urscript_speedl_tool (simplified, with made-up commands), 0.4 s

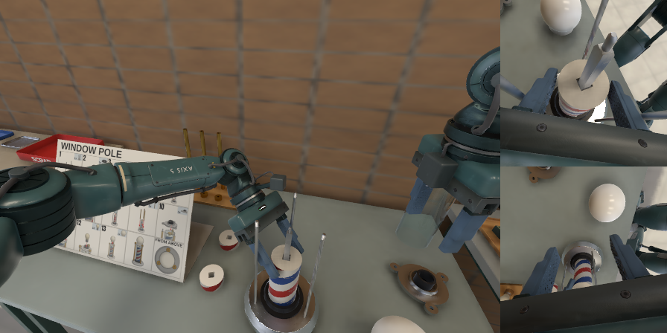R 267 256 250, 0 100 0, 4 -1 -100, 64. L 67 391 291, 52 66 -54, -72 -1 -69, 65. Base. Head -8 32. Camera 546, 0 53 85, 100 0 0

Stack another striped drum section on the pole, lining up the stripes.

right: speedl(in_tool([0.000, 0.000, 0.000, 0.00, 0.00, 0.00]), a=5)
right: rq_move(106)
left: speedl(in_tool([-0.002, 0.001, -0.040, 0.00, 0.00, 0.00]), a=5)
left: rq_move(106)
set_base([0.000, 0.000, 0.000])
set_head([0.00, 0.00])
